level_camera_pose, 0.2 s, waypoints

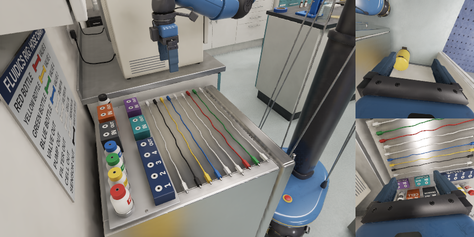R -49 278 662, 0 100 0, 35 0 -94, 94. L 490 385 62, 0 100 0, 35 0 -94, 94. Base. Camera 517, -4 62 79, 100 7 0
R488570415500600500535500406094 L623596265500600500535500406094 B500500500

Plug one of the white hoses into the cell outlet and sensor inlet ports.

L622596265
